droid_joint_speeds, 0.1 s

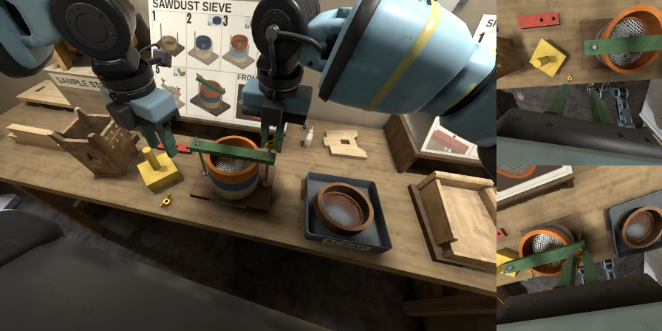R joints 127 2 -84 78 -85 98 -103, 503 57 965, 0 0 -100, 0 -100 0, 15. L joints -16 125 56 123 112 -81 45, 419 262 975, 0 0 -100, -24 -97 0, 40. Torso joints 356. Base. Camera 205 21 1251, 60 17 -78, 28 -96 0

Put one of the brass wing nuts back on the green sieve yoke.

[-0.01, 0.00, -0.01, -0.01, -0.01, -0.01, -0.01, 1.00, 0.29, -0.41, -0.31, 0.34, -0.14, 0.00, 1.22, 0.64, 0.001, 0.000, 0.000, 0.00]
